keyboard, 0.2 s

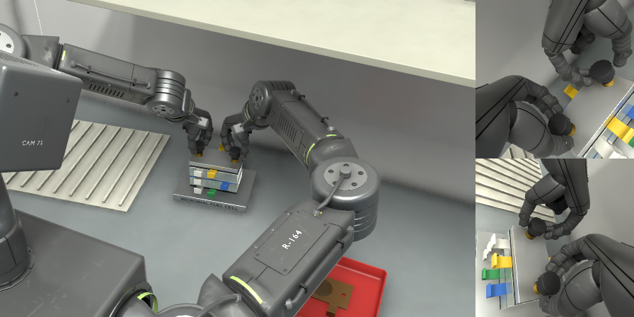R 22 652 854, 1 100 -2, -58 2 81, 28, tips 8 19 104, 21 60 105, 5 59 105, -8 35 49, -18 34 45. L -61 654 872, 0 100 -2, -45 -2 -89, 28, tips 13 -19 105, 20 -60 105, 6 -59 105, -8 -34 52, -18 -33 47. Base. Camera 1575, 2 62 78, 100 -4 0

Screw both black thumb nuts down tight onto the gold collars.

R> q20 x1 thumb 1 0 0 index -1 0 0 ring 0 -1 4 little 0 -1 1 L> q20 x1 ring 0 0 1
